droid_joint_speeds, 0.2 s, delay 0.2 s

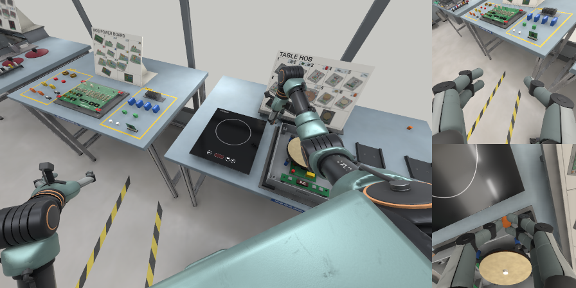R joints 39 33 63 26 -105 52, 562 -505 963, 0 0 -100, 40 -92 0, 4, tips 0 -10 145, 12 12 146, -12 9 146. L joints -6 15 138 0 -79 91, 510 293 1064, 80 13 -59, -2 -97 -24, 69, tips 0 43 146, 12 -43 147, -12 -43 146. Torso joints 782. Base. Head -22 52. Camera 123 -29 1537, 57 -23 -79, -37 -93 0

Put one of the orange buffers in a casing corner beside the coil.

[-0.05, 0.12, 0.00, 0.10, 0.07, 1.32, 1.00, 0.000, 0.000, 0.000, 0.000, 0.000, 0.000, 0.000, 0.000, 0.000, 0.00, 0.00, 0.00, 0.00, 0.00, 0.00, 0.45, 0.000, 0.000, 0.000, 0.000, 0.000, 0.000, 0.000, 0.000, 0.000, 0.000, 0.000, 0.000, 0.00, 0.00, 0.00]
